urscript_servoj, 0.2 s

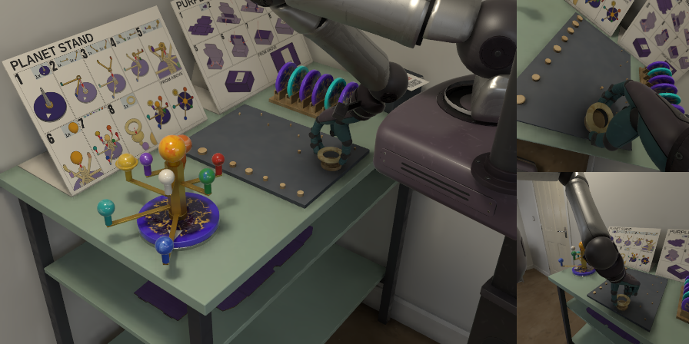R joints -28 80 -42 129 -24 -65 51, 407 -71 44, 0 0 -100, 100 -2 0, 53, tips 15 12 124, 23 80 125, 6 81 125, -9 40 59, -21 40 53. Torso joints 863. Base. Camera -308 833 764, 60 -57 -56, -69 -72 0
servoj([-0.4845, 1.3910, -0.7304, 2.2462, -0.4222, -1.1287, 0.8931])
rq_move(114)
set_thumb([0.015, 0.012, 0.124])
set_index([0.023, 0.080, 0.125])
set_middle([0.006, 0.081, 0.125])
set_ring([-0.009, 0.040, 0.059])
set_little([-0.021, 0.040, 0.053])
set_torso([0.863])
set_base([0.000, 0.000, 0.0000])

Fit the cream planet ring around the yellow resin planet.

servoj([-0.5663, 1.2548, -0.7622, 2.2916, -0.4755, -1.0246, 0.9336])
rq_move(153)
set_thumb([0.015, 0.021, 0.124])
set_index([0.024, 0.076, 0.125])
set_middle([0.006, 0.077, 0.124])
set_ring([-0.010, 0.041, 0.057])
set_little([-0.021, 0.041, 0.052])
